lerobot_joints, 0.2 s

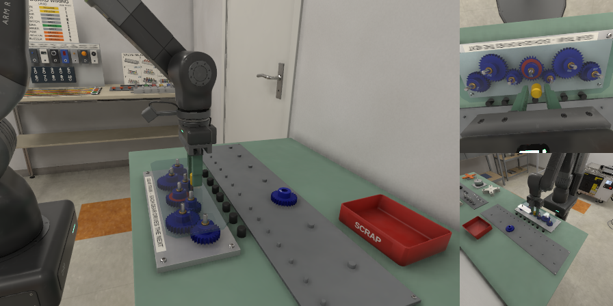R joints -9 27 108 0 45 10, 437 -3 53, 0 0 -100, 1 100 0, 32. Torso joints 391. Base. Camera 310 -550 323, 33 87 -35, 94 -34 3
{"j1.pos": -9.4, "j2.pos": 26.7, "j3.pos": 107.8, "j4.pos": -0.1, "j5.pos": 45.4, "j6.pos": 10.2, "grip.pos": 29, "t1.pos": 390.6, "forward.pos": 0.0, "left.pos": 0.0, "turn_left.pos": 0.0}

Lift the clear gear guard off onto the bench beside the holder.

{"j1.pos": -9.4, "j2.pos": 26.7, "j3.pos": 107.7, "j4.pos": 0.0, "j5.pos": 45.6, "j6.pos": 10.2, "grip.pos": 0, "t1.pos": 390.5, "forward.pos": 0.1, "left.pos": 0.1, "turn_left.pos": 0.0}
